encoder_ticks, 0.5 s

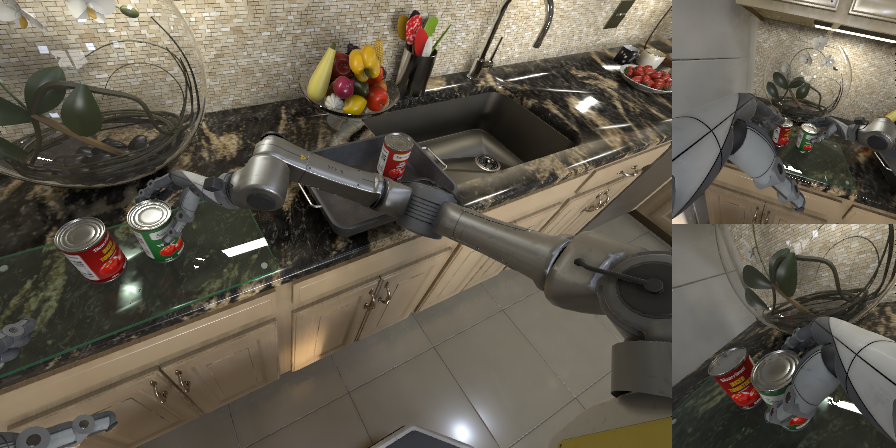R joints 42 44 -18 80 -139 45 -106, 833 -247 103, 50 63 -59, 82 -57 8, 86, tips 10 0 134, 25 102 136, 7 102 135, -11 103 131. L joints 57 46 -28 91 -94 54 -142, 672 38 258, -8 -76 -65, -95 26 -18, 104, tips 9 10 133, 25 -112 135, 6 -113 135, -11 -113 131. Torso joints 726. Camera 431 53 619, 12 -63 -77, -94 -31 11
2527,2544,1843,2954,471,2560,839,86,10,0,134,25,102,136,7,102,135,-11,103,131,2694,2568,1725,3082,977,2660,432,104,9,10,133,25,-112,135,6,-113,135,-11,-113,131,726

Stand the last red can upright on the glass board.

2485,2656,1913,3095,511,2662,902,95,10,-4,134,25,106,136,7,107,135,-11,108,131,2695,2568,1725,3082,977,2660,433,104,9,10,133,25,-112,135,6,-113,135,-11,-113,131,725
